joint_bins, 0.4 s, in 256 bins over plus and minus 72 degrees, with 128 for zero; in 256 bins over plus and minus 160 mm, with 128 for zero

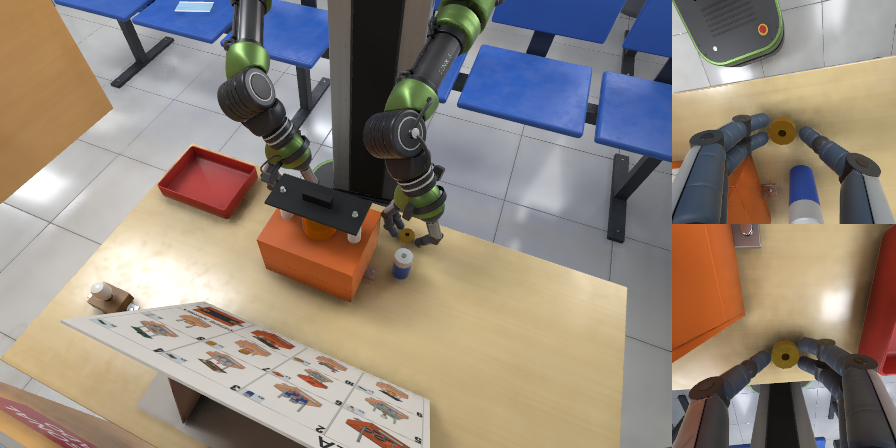R joints -17 -6 78 39 -62 95, 381 -76 17, 0 -6 -100, -8 -100 6, 29, tips 0 -23 144, 12 24 147, -12 22 146. L joints -16 -2 73 -39 -71 -83, 428 184 18, -2 -5 -100, 38 92 -5, 32, tips 0 25 145, 12 -24 147, -12 -24 147. Torso joints 806. Base. Camera 888 181 693, -54 -17 -82, -28 96 -2

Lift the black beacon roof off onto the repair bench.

128 128 128 128 128 128 63 128 127 127 128 128 128 128 128 128 128 126 137 129 123 124 70 128 128 128 128 128 128 128 128 128 128 128 128 128
